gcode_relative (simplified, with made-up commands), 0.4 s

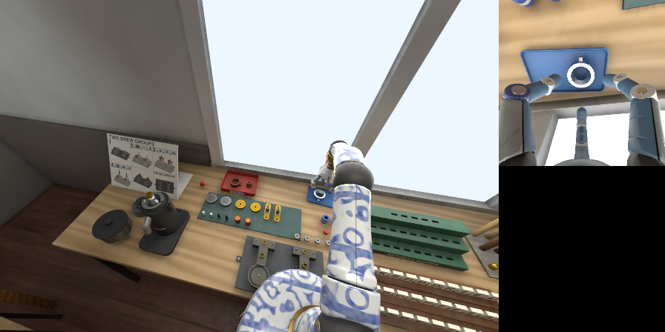R 682 -61 93, 1 -1 -100, 60 80 0, 71, tips 0 -43 147, 38 22 147, -38 22 147. Base. Camera 19 170 846, 68 16 -71, 23 -97 0

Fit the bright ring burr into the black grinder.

G91 G1 X-1.8 Y-2.8 Z-25.4 A0.0 B0.0 C0.5 S71.4
